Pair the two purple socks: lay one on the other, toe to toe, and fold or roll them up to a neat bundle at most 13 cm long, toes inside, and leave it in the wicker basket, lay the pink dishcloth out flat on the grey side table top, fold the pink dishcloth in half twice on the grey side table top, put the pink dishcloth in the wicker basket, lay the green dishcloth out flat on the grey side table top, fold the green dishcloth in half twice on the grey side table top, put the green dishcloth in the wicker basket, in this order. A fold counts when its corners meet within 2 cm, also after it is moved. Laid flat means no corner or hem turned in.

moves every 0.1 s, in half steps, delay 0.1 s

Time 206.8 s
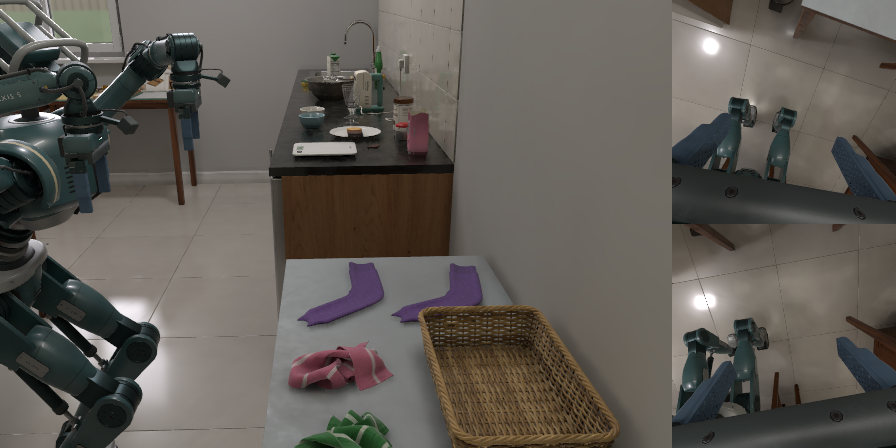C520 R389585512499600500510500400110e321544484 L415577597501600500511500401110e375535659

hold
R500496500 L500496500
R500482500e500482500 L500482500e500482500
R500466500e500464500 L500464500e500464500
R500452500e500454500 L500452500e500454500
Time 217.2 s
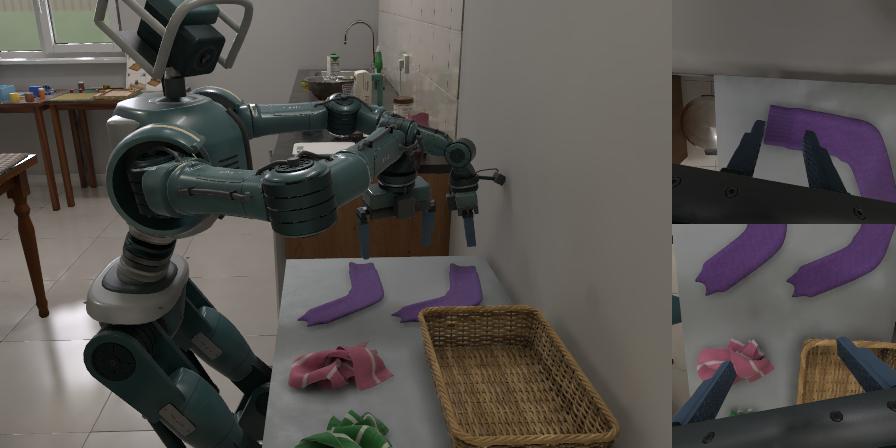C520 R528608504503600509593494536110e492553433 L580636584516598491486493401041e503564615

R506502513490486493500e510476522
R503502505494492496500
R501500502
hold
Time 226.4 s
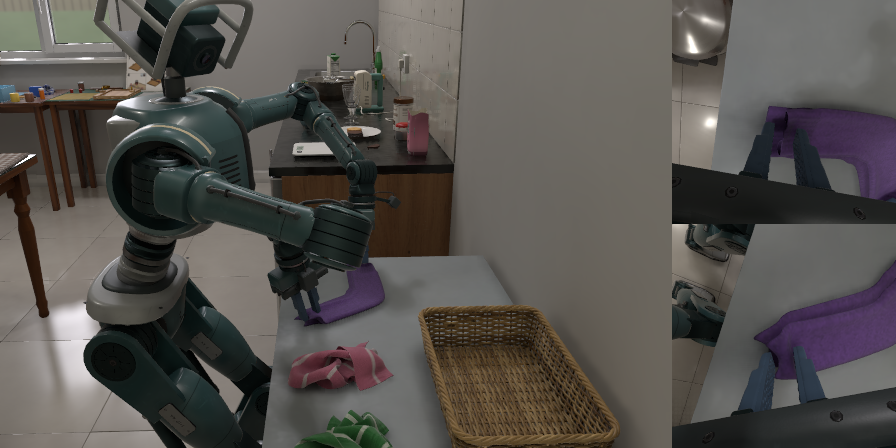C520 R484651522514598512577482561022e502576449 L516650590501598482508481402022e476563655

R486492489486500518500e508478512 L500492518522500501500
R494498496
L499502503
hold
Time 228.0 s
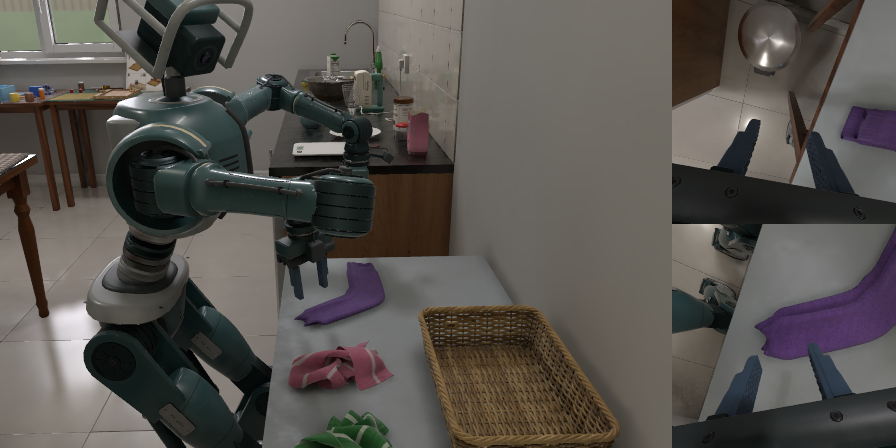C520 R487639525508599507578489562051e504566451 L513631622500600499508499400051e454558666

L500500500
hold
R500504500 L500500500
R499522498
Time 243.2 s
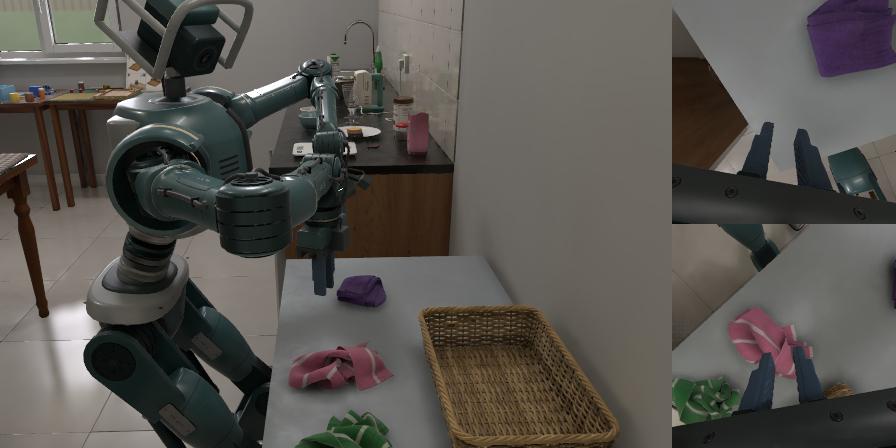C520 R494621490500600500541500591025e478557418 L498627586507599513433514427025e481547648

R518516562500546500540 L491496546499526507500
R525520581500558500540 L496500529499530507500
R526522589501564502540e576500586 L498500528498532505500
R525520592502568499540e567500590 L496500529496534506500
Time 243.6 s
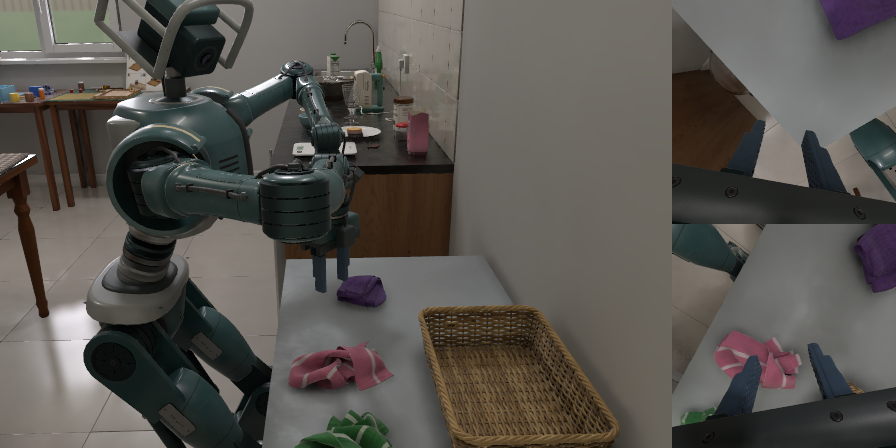C520 R499625506500600500573501569061e493557433 L497626594505599510418509443041e471549656

R525522590502568499540 L495498527496534506500
R525522592500568500540 L496498529495534504500
R525522592501568502500 L494498529495534504500
R525520592503566501500 L494500529495534504500
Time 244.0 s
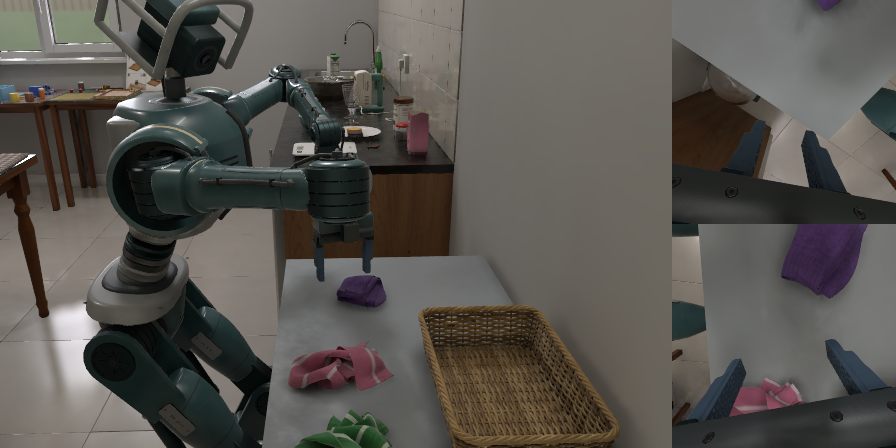C520 R504630526499600499597501525097e504560452 L496626600503600505406504465041e462552662

R526520589502566499500 L495498527495534504500
R526520587502564499500e520514590 L495498527495532503500
R524520584500562500500e514512586 L495498527495530503500
R518516567500552500500e507514567 L497500521496526502500
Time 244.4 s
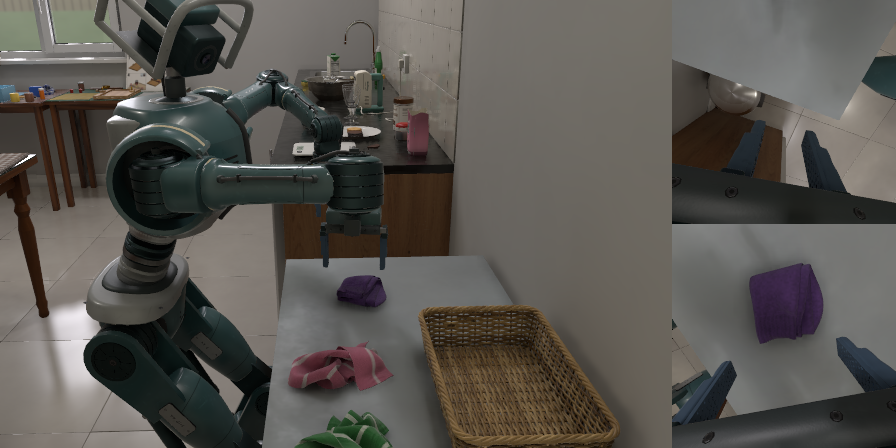C520 R510634545500600500597500478110e509563472 L494626606501600501401501489041e453556667

R515512550502538499500e503510549 L498500514498520501500e481504507
R508506527502520499500 L499498507498510501500
hold
R500502500
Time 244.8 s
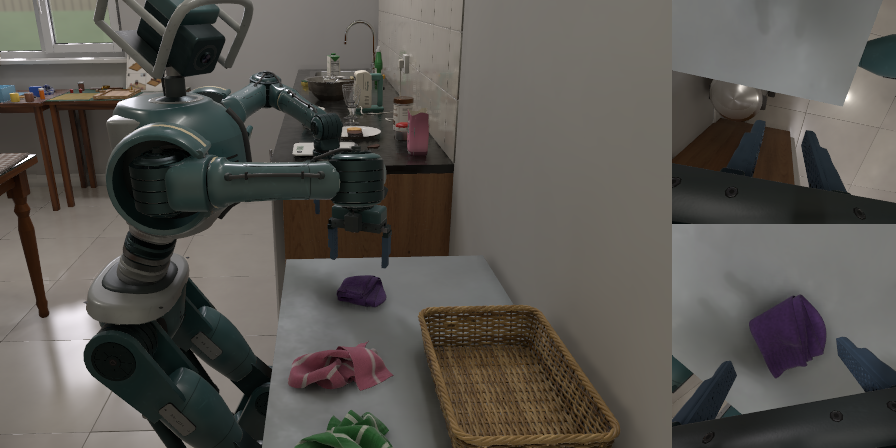C520 R512636552500600500592500460110e509565479 L494626608500600499400500498041e450557668

hold
R502504499
R506522495500492500500
R512546492500486500500
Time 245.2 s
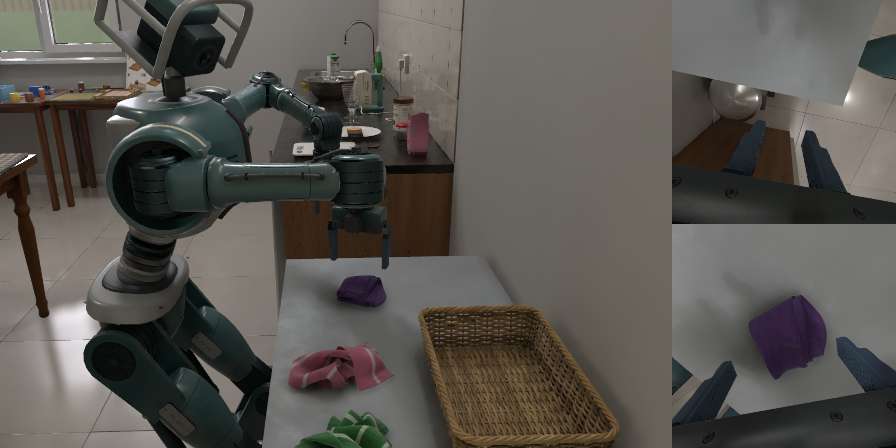C520 R512638551500600500593500462110e509566478 L494626608500600499400500498041e450557668

R512564492500484500500
R510568493500488500500
R505562497500492500500
R502548499
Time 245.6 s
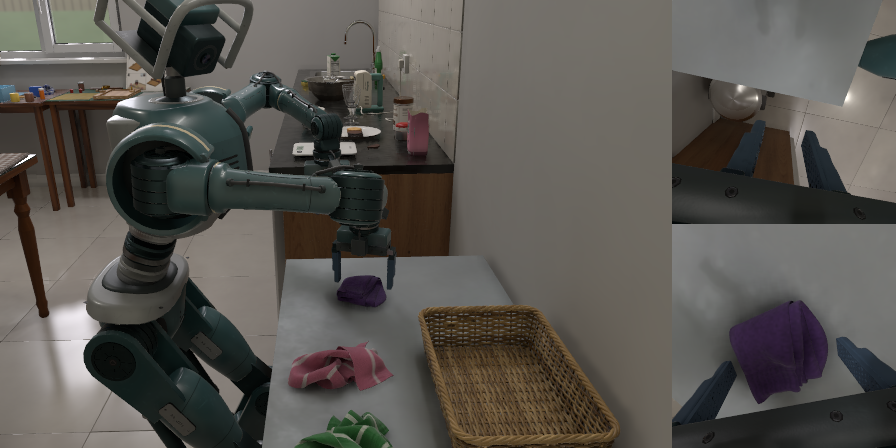C520 R514651550500600500596500471110e509574479 L494626608500600499400500498041e450557668

R500526500
hold
hold
hold
R500500500500500500460
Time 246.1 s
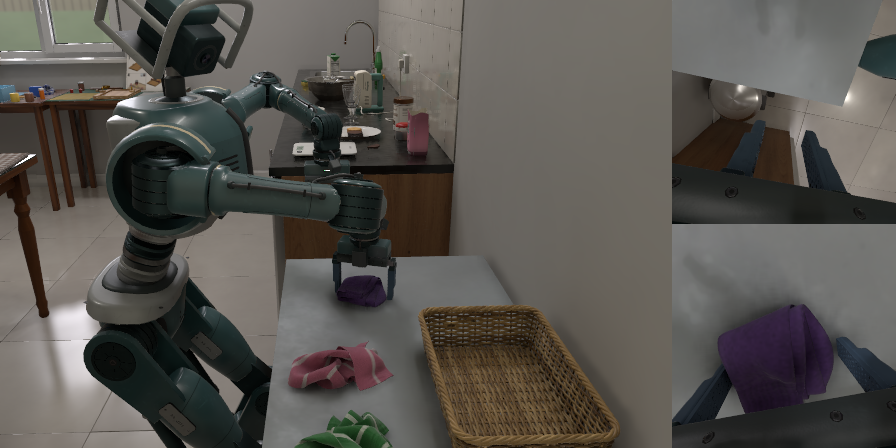C520 R514655550500600500596500471110e508576479 L494626608500600499400500498041e450557668

R500500500500500500460
R500500500500500500460
R500500500500500500460
R500500500500500500460
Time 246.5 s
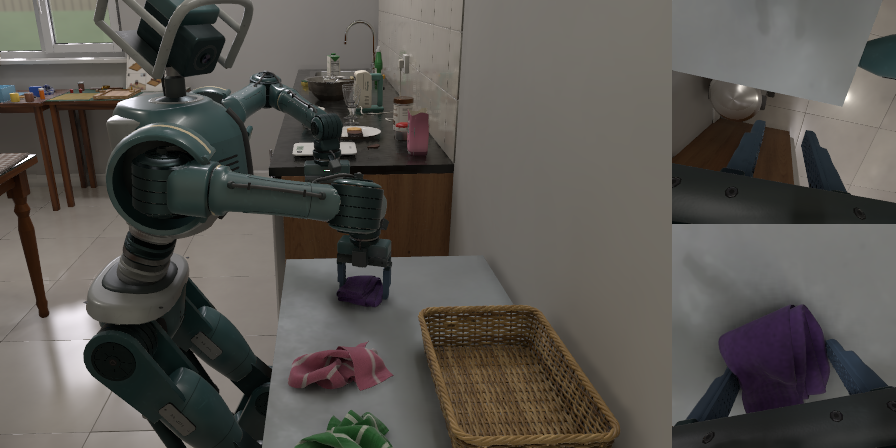C520 R514655550500600500596500472079e508576479 L494626608500600499400500498041e450557668

R500500500500500500460
R500500500500500500460
R500500500500500500463
hold
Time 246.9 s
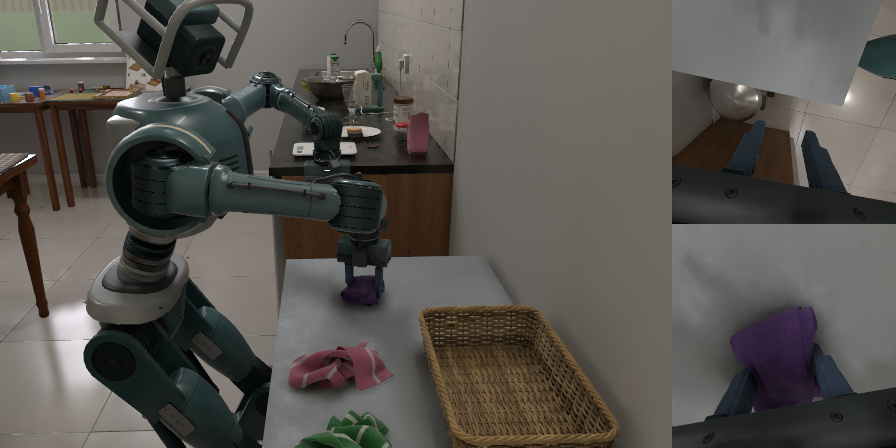C520 R514655550500600500596500472044e508576479 L494626608500600499400500498041e450557668

hold
hold
hold
R500486500
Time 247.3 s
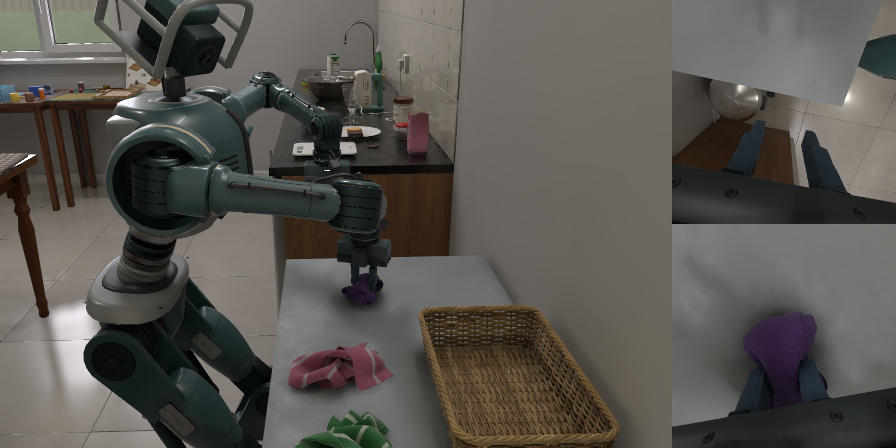C520 R514655550500600500596500472025e508576479 L494626608500600499400500498041e450557668

R500462500500498500500e503470492
R500432500500494500500
R500406500500492500500
R504392494500492500500
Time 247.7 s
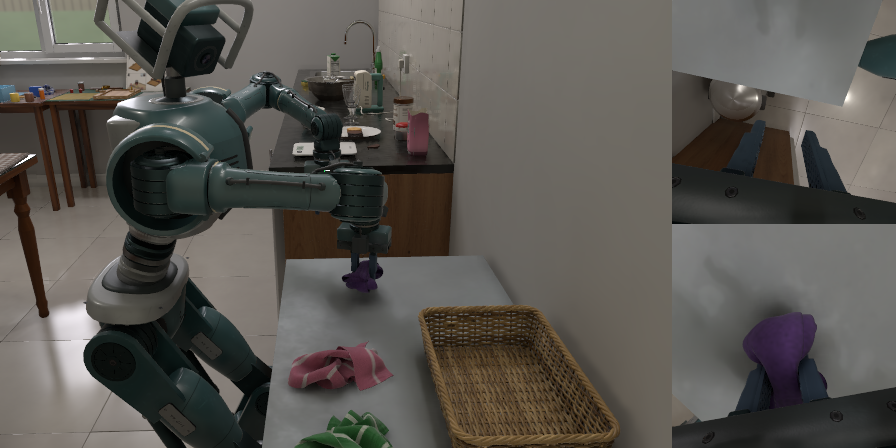C520 R515641550500600500597500475025e509568477 L494626608500600499400500498041e450557668

R510386480500492500500
R524400458500492500500e493442457
R545426430500492500500
R557458409500492500500
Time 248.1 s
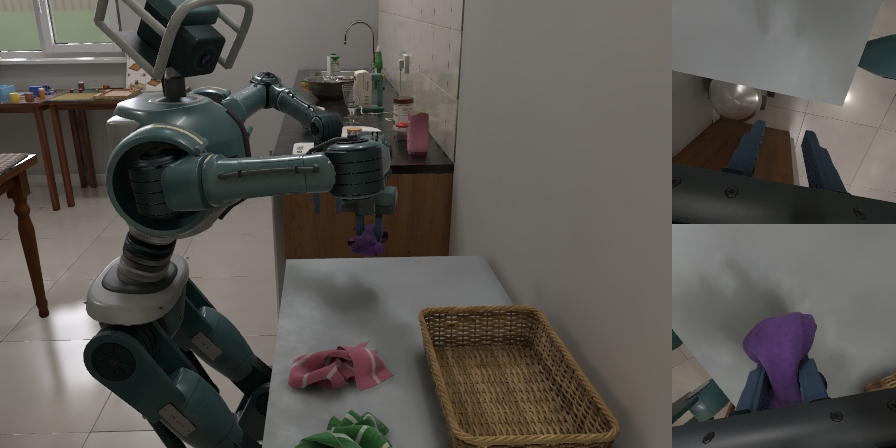C520 R520620542500600500598500481025e508557468 L494626608500600499400500498041e450557668

R564482397500490500500
R567496393500490500500
R570502394498492501500e477502431
R568502395498492501500
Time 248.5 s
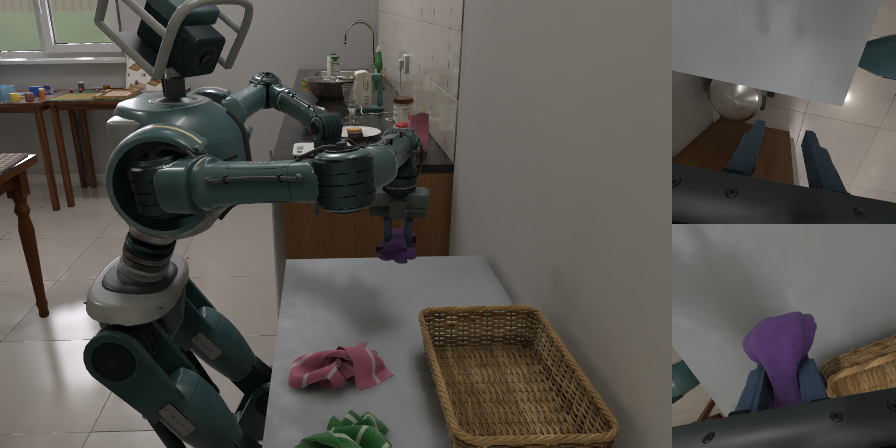C520 R534618519500600501599500487025e503557451 L494626608500600499400500498041e450557668

R568500395499490498500
R565500394499490498500
R567500393499492498500
R566500396500492500500e485502474
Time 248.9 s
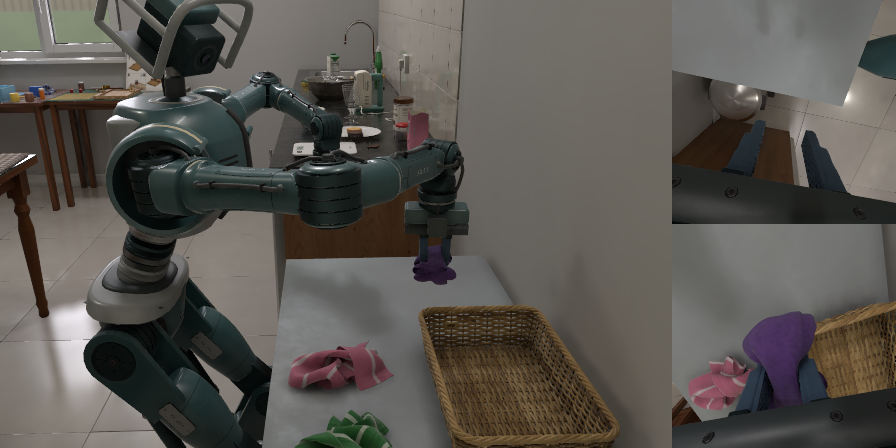C520 R548618496500600500600500494025e498559440 L494626608500600499400500498041e450557668

R566500396500490500500e490498483
R565500394499490498500
R560502392499492498500
R549508388499492498500
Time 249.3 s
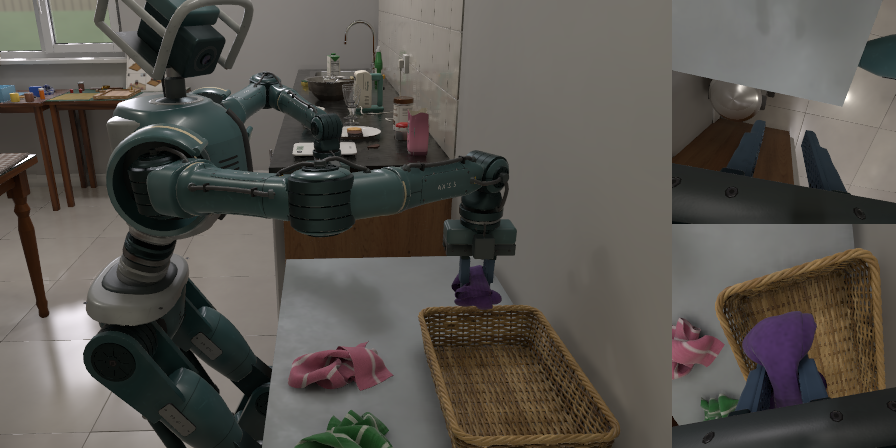C520 R562618473500600501600500500025e496560437 L494626608500600499400500498041e450557668

R539514385
R526522382e491512485
R514526383e490508483
R504546392
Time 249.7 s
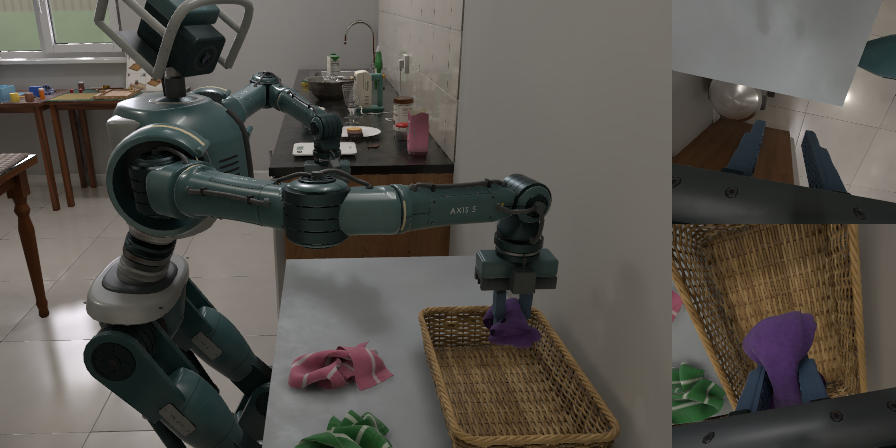C520 R568623448500600501600500502025e495563434 L494626608500600499400500498041e450557668

R501570407
R501590431 L500500500
R502598462
R502590486
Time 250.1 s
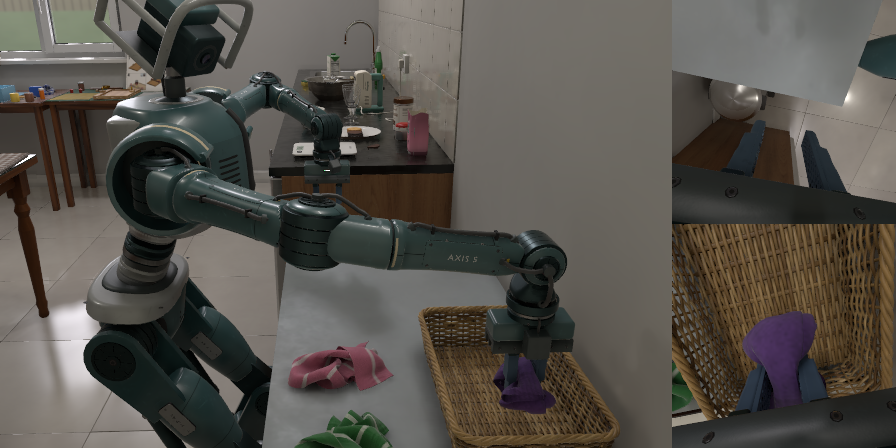C520 R568640433500600501600500503025e494572434 L494626608500600499400500498041e450557668

R501572497
R500544500
R500518500
hold
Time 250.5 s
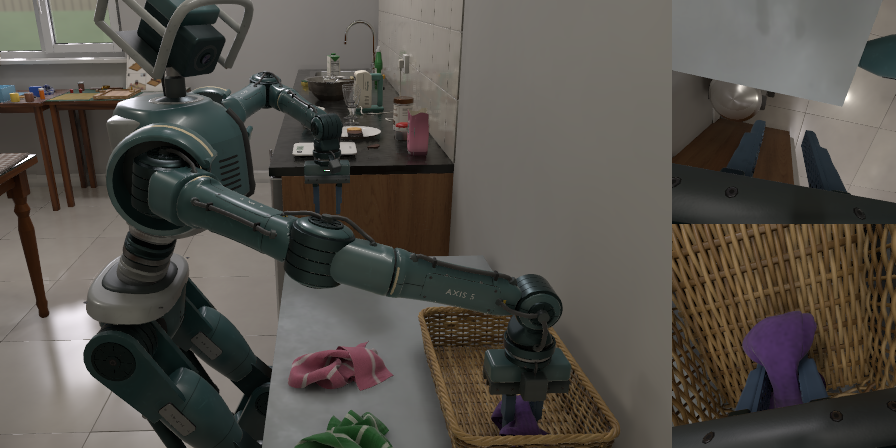C520 R568651432500600500600500503025e495578437 L494626608500600499400500498041e450557668

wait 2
R500500500
R500500500500500500540
R500498500500500500540
R500498500500500500540
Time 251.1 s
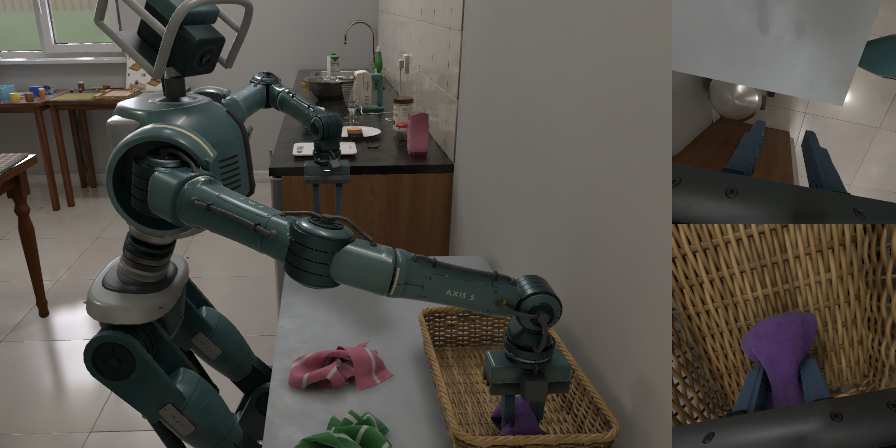C520 R568651432500600500600500503037e495578437 L494626608500600499400500498041e450557668

R500498500500500500540
hold
hold
R500488500
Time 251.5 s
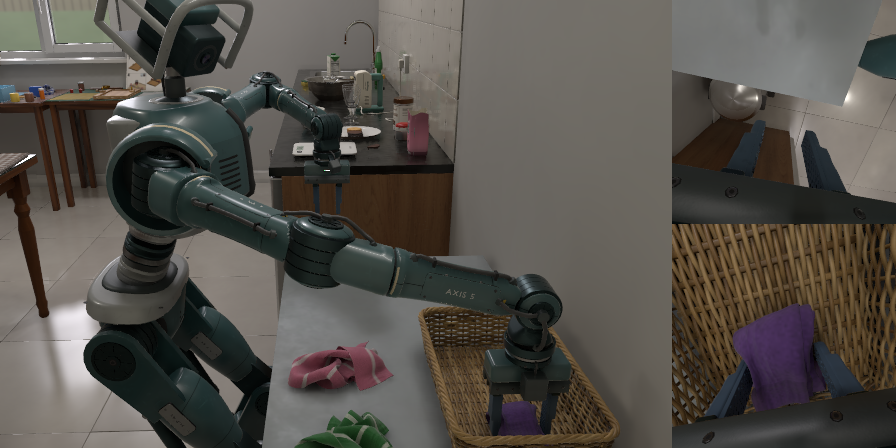C520 R568651432500600500600500503073e495578437 L494626608500600499400500498041e450557668

R500464500
R500436500e497464484
R498414501e496452482
R498400501e492450484
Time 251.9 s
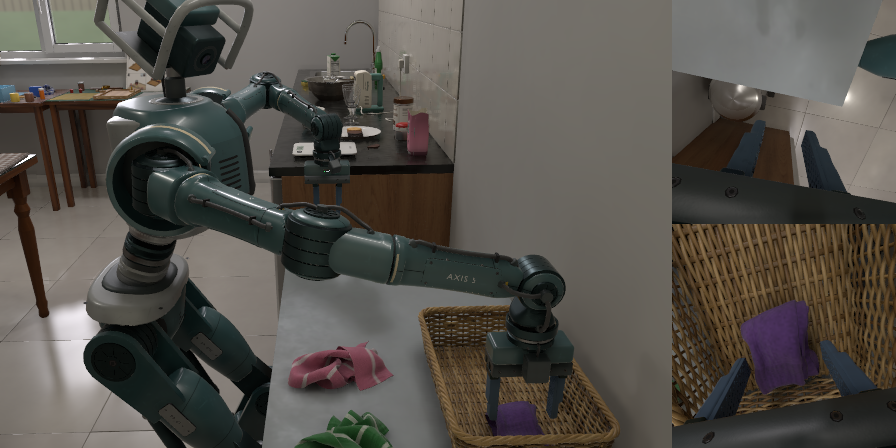C520 R568638433500600500600500503077e494571434 L494626608500600499400500498041e450557668

R500394500e491450491
R500418500
R497462499
hold
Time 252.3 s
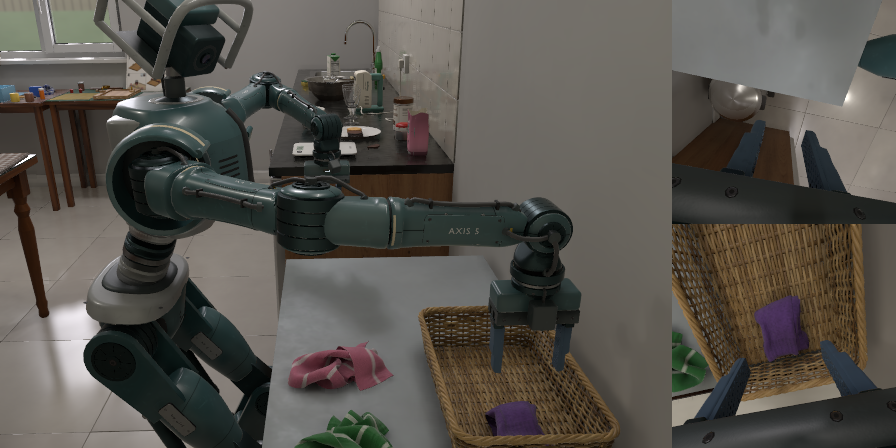C520 R568622433500600500600500503077e493563432 L494626608500600499400500498041e450557668

R500502500
hold
hold
R481500511500516500460
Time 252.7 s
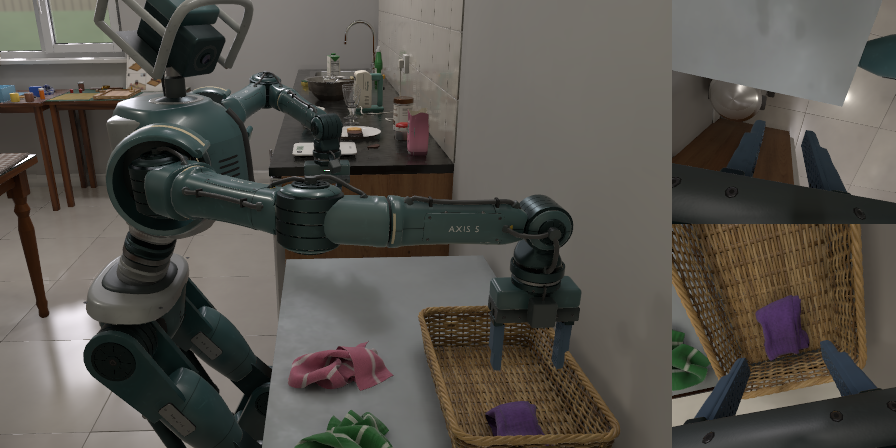C520 R568622433500600500600500502077e493563432 L494626608500600499400500498041e450557668

R458500524500534500460
R437500534500550500460
R423502543503560501468
R416502546503566501500
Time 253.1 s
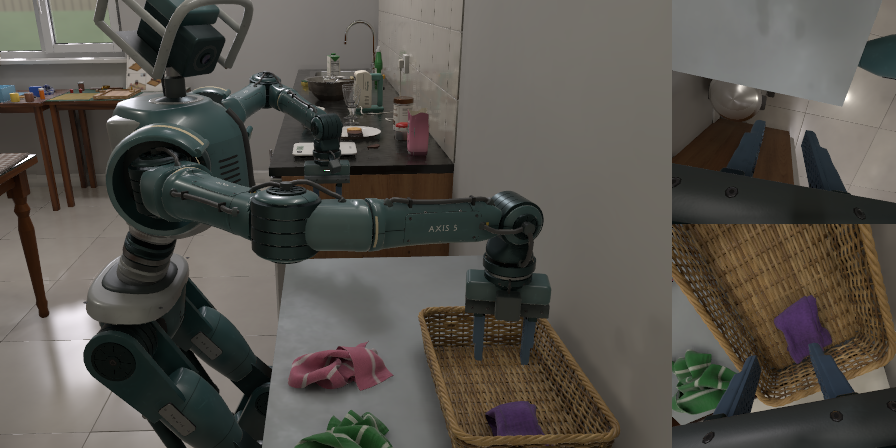C520 R556622439501600500595499470044e483563421 L494626608500600499400500498041e450557668

R415502549503568501500e447494458
R415502549504568503500e451492466
R415502549504568503500
R414502547504568503500
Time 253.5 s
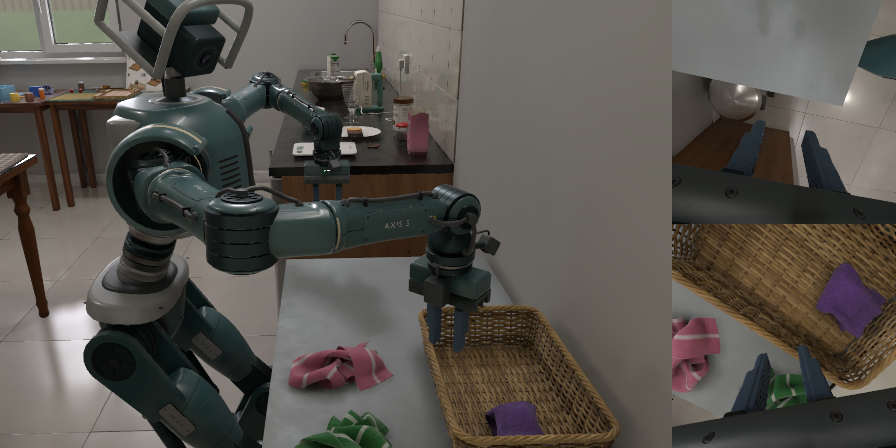C520 R538623450501600501569500427030e472562413 L494626608500600499400500498041e450557668

R413504550504570503500
R416512548502570504500
R421524548502570504500
R434546542504568503500
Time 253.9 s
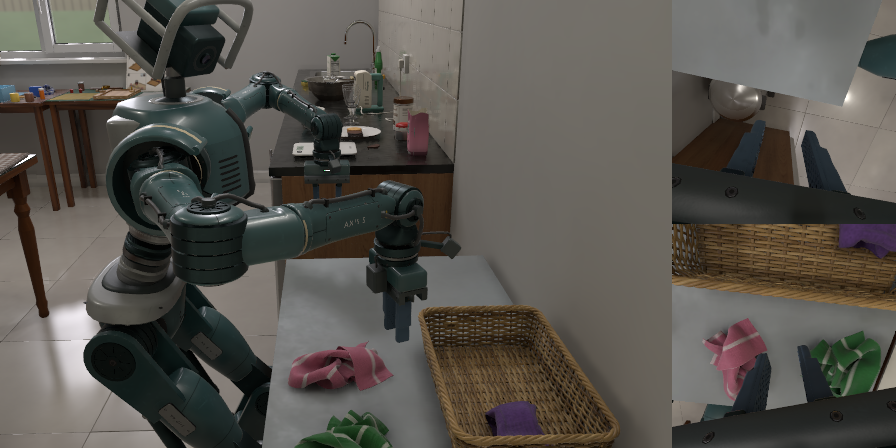C520 R520625460501600501524501403030e464563409 L494626608500600499400500498041e450557668

R450560535504564503500
R465562525503552501500e502512499
R480552518501540502500e508508503
R493528508501522502500
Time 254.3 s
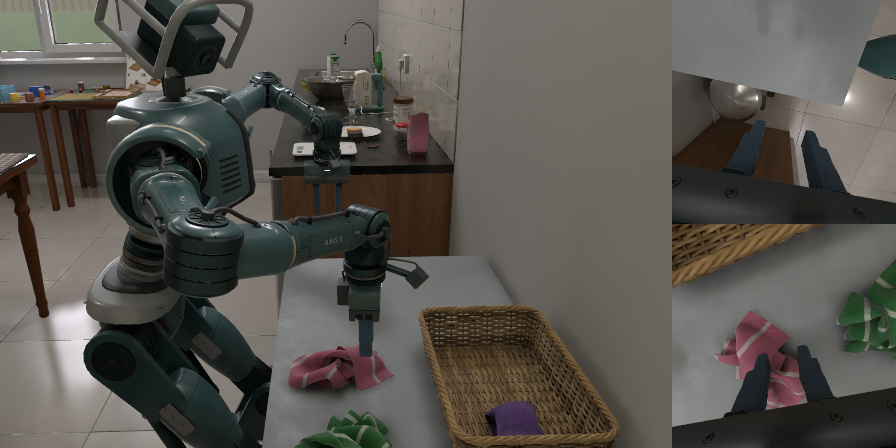C520 R511637466501600502485502401030e464566409 L494626608500600499400500498041e450557668

hold
R500500500
hold
R500504500500502500500
R499524498500514500500
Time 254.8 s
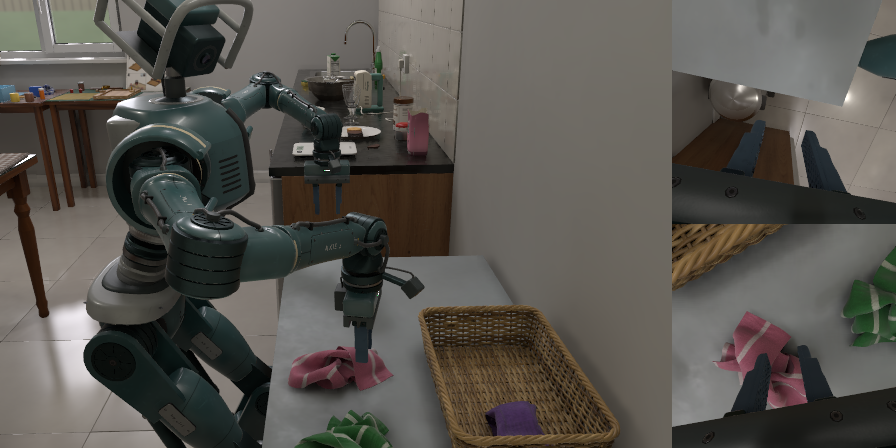C520 R511639466500600502482502402030e464567409 L494626608500600499400500498041e450557668

R497546499500526500500
R497562499500530500500
R497566499500526500500
R497558499500516500500
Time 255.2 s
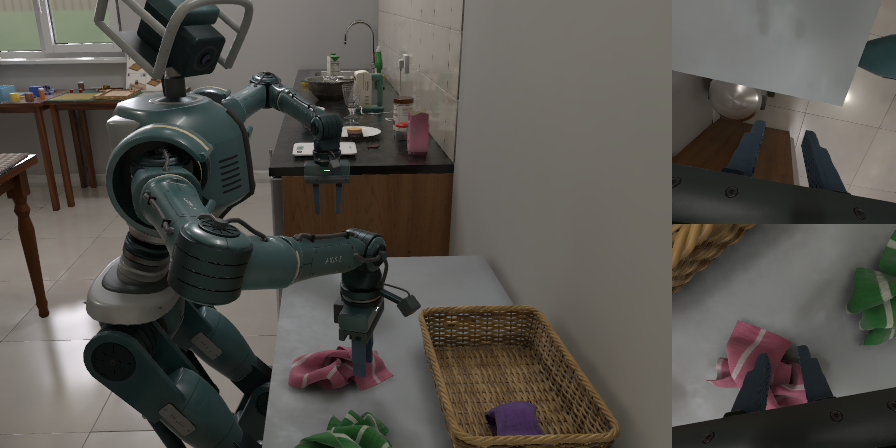C520 R511649466501600502464502407030e466571410 L494626608500600499400500498041e450557668

R500542500502506499500
R500524500
hold
R498512496498500501500
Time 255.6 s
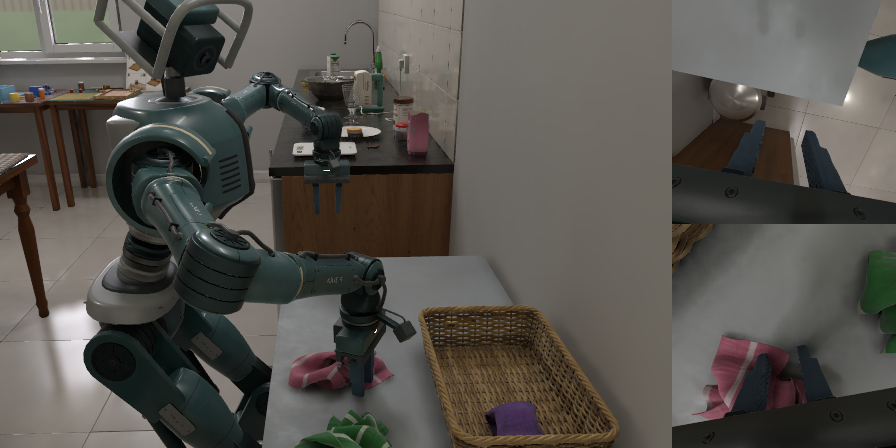C520 R510655466502600503460503408030e466572410 L494626608500600499400500498041e450557668

hold
R499510498498500501491
R501510502
R503508505498500501483
R500508504500500500500
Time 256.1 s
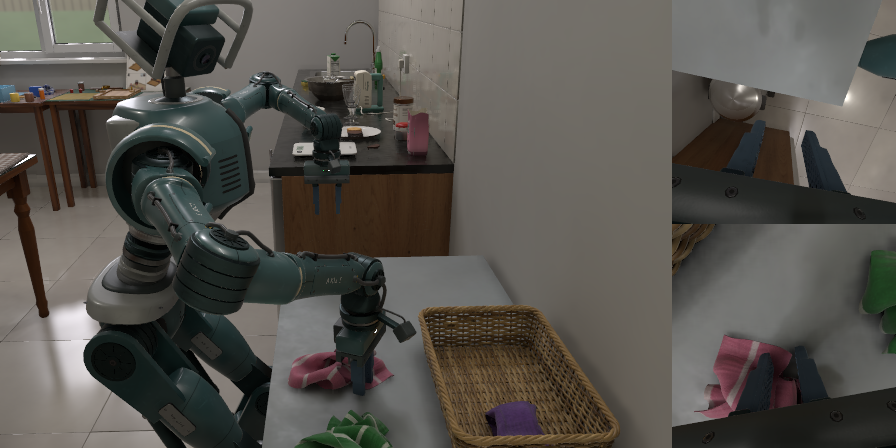C520 R511655467502600504460504408018e467572410 L494626608500600499400500498041e450557668

R500508504500500500493
R502508504500500500494
R500506500500500500500
R500504500502500499495
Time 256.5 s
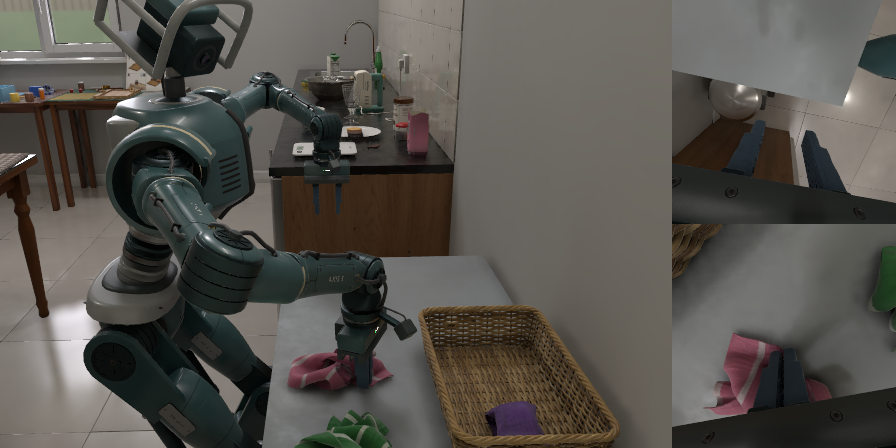C520 R511655468502600505460505409003e467573411 L494626608500600499400500498041e450557668

R501500502
hold
R500498500
R501482502e499490498
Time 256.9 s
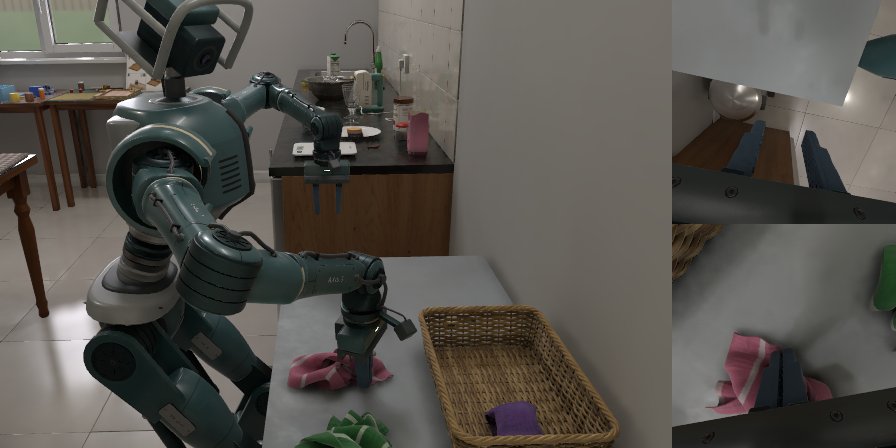C520 R511655469503600506459506409002e467573410 L494626608500600499400500498041e450557668

R502466504e499482498
R503454505
R502454508
R500472504
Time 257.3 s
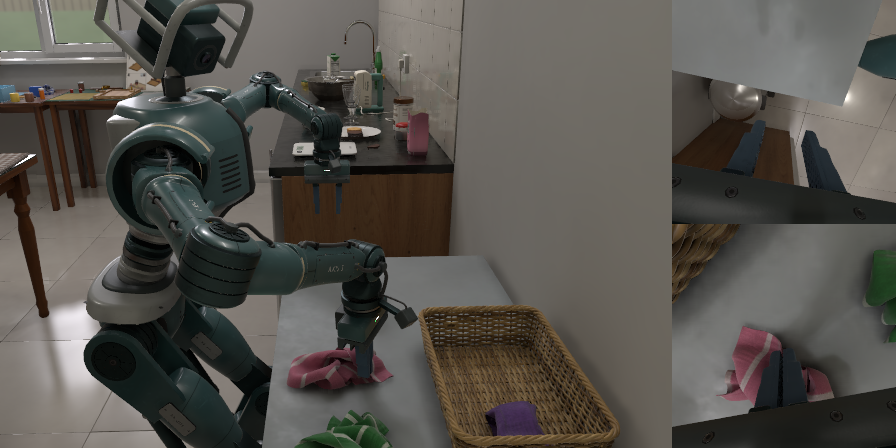C520 R512648470503600505460506409002e467569410 L494626608500600499400500498041e450557668

R501490502
hold
hold
R501478502500496500500 L504496494496500500489
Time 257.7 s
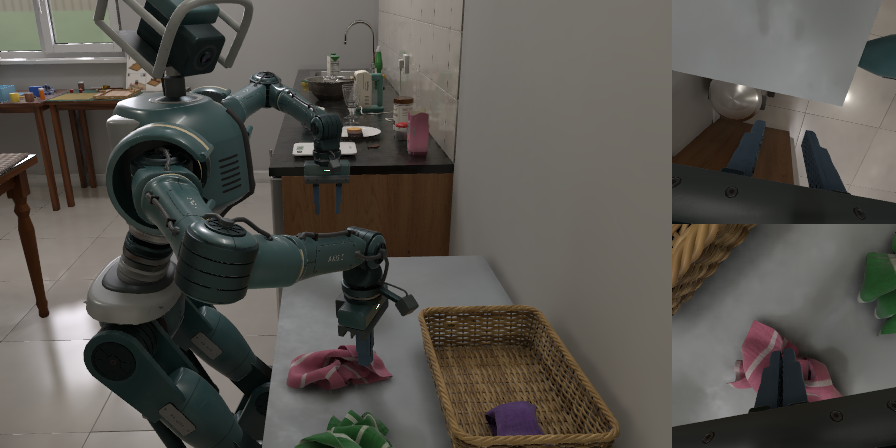C520 R512645470503600505460506409002e467569410 L494626608500600499400500498041e450557668

R503454505502494499500 L510492489488500499500
R504432509502494499500 L517488483482500500500
R504420514503492501500 L519488480478500501500
R505404520503490501500 L524484476476500500500
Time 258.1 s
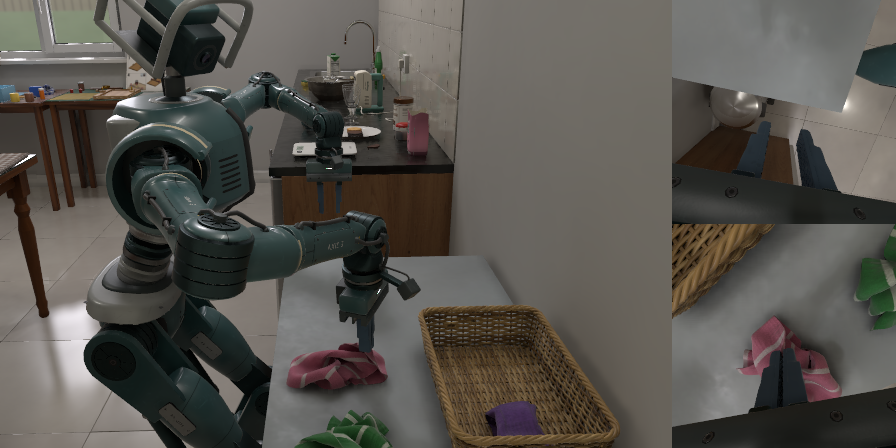C520 R513634471503600507463507407002e466566409 L496624605500600490400500498030e449557668

R507394523503488501500e512466507 L524482471471500498500
R507388530503488501500e523458516 L525480468469500499500
R505386535503488501500 L526482470469500499500
R506386541502488499500 L528480469469500499500
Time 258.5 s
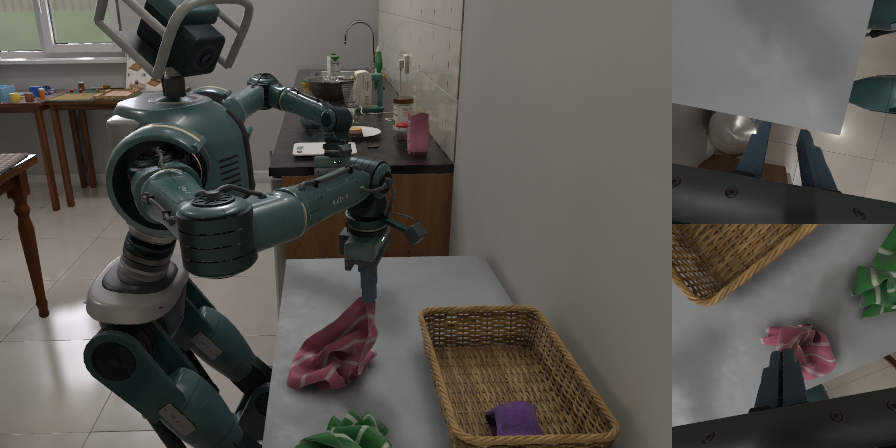C520 R514611477502600509471509405002e470558412 L502620599500595469400500498030e448558668

R506388546502488499500 L528480469469500499500
R507392548503488501500 L528480469469500499500
R507394552504488500500e537448540 L526480470469500499500
R507396557504488500500e536442547 L526480470469500499500
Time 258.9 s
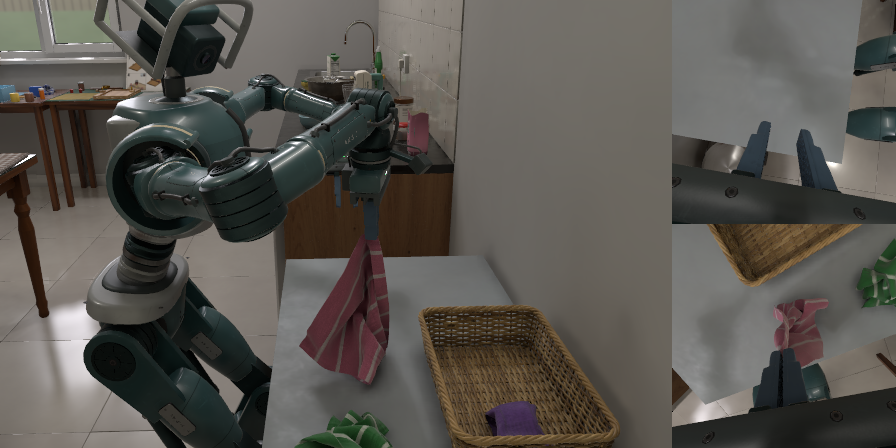C520 R516587487501599511480511403002e478548420 L508616592501585448400500498030e450559668

R507400563504488498500 L526480470469500499500
R511412575504488498500 L528480469469500499500
R513422589504486498500 L528482469469500499500
R514438601503488501500 L528482469469500499500e519502493
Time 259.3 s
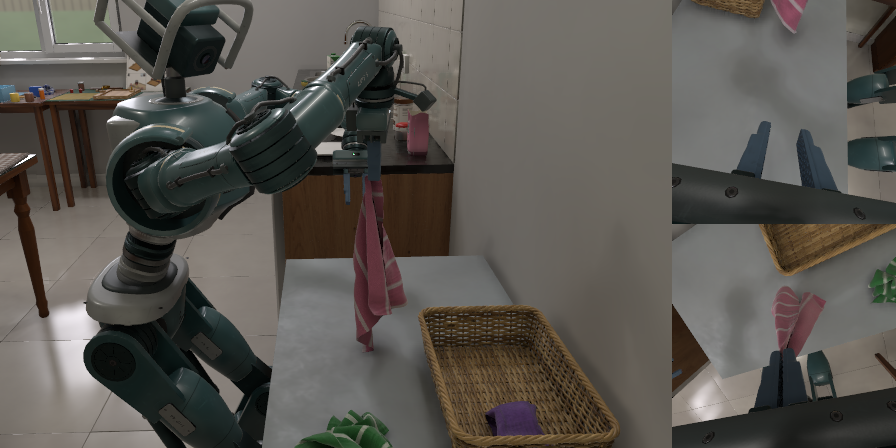C520 R518566502501599514489514402002e487536434 L513611586501571430400500498030e453561667

R514456606504488498500 L526480470469498499500
R516472605504488498500e534468586 L525480473471498498500
R515482597504490498500 L522484476473500499500
R511488581504492498500 L519486480478500499500
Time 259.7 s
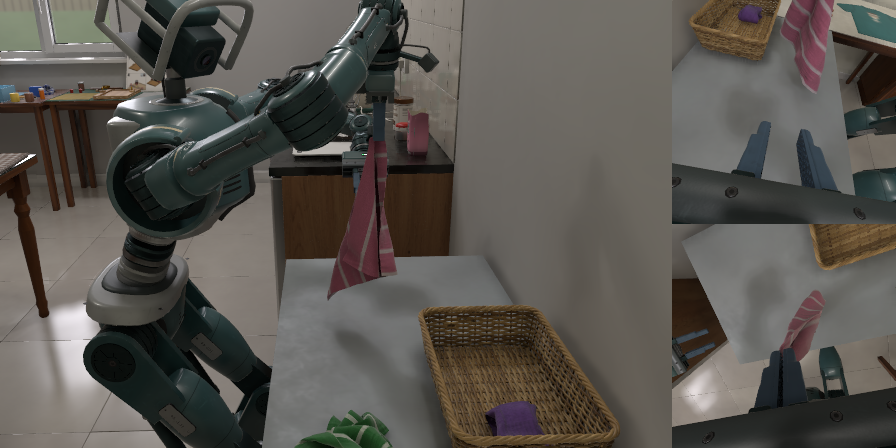C520 R521558521500599515497515401002e493531448 L518608580502556417400500498030e456561666

R509492566504494498500 L514490482482500500500
R508494549502496499500 L511490486487500500500e510520498
R505496535502496499500 L507494492491500500500
R504498518 L503498496
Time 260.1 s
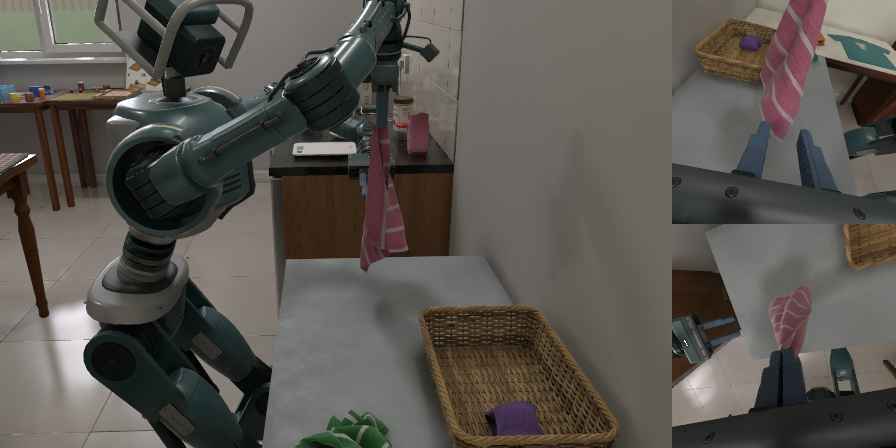C520 R523556537500599517501517401002e497528463 L522605576502544410400500498030e459565665

L501498497497500499500
hold
hold
hold
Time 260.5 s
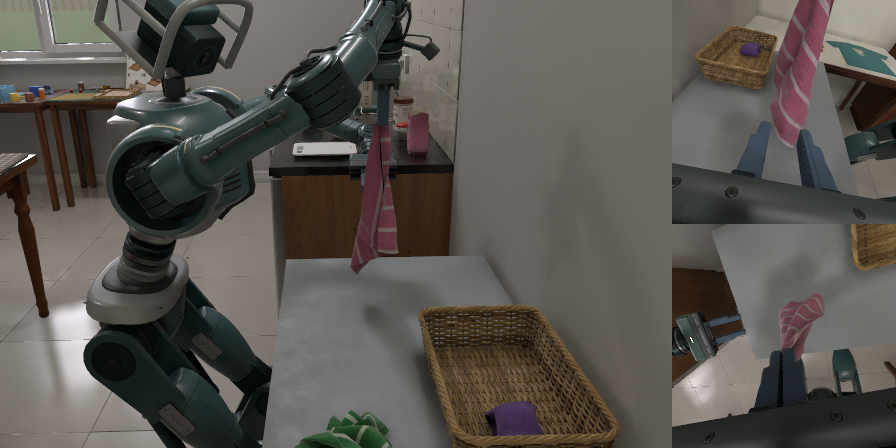C520 R523556538500598517502517402002e497528464 L522605576502542409400500498030e459565665

hold
hold
hold
hold
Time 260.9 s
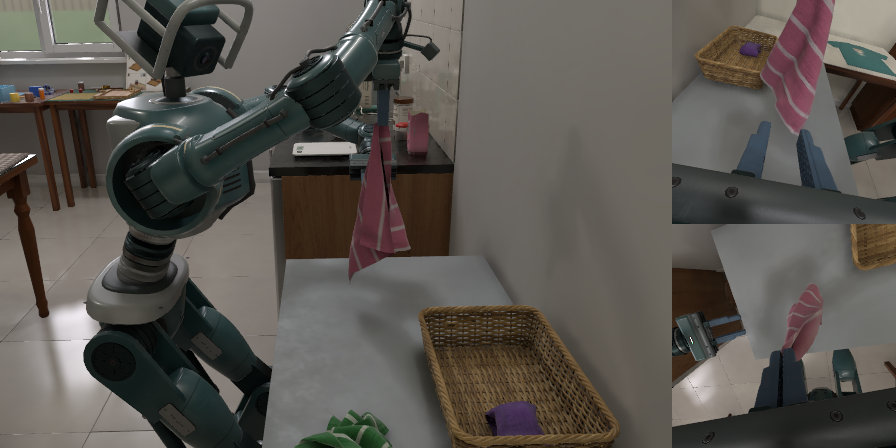C520 R523556538500598517502517402002e497528464 L522605576502542409400500498030e459565665

hold
hold
hold
hold
